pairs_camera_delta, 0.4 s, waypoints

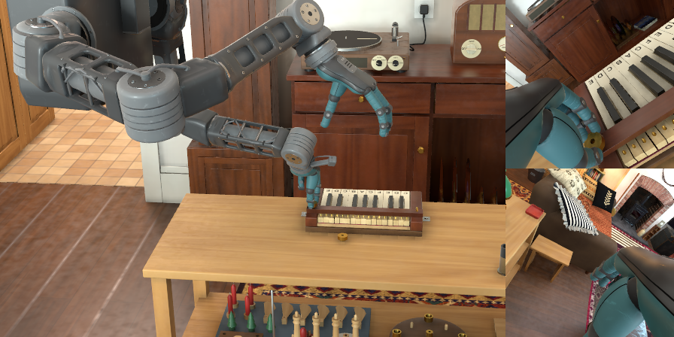R 194 -84 1599, 4 92 39, 94 10 -33, 96, tips 15 -12 123, 21 106 124, 4 106 125, -13 107 122. L 155 86 2210, 5 92 39, -18 39 -90, 15, tips 15 -32 124, 25 -63 125, 6 -61 125, -10 -40 60. Base. Camera 1019, -4 -92 -39

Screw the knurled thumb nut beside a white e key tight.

R: position x=+0 y=+0 z=+0 | L: position x=-1 y=+0 z=+0 rotation rx=+0.6 ry=+12.7 rz=+5.4 grip=-15 thumb thumb_x=+3 thumb_y=-25 thumb_z=-11 index index_x=-3 index_y=+14 index_z=-5 middle middle_x=+0 middle_y=+11 middle_z=-5 ring ring_x=+0 ring_y=+0 ring_z=-3 | base forward=+0 left=+0 turn_left=+0.0
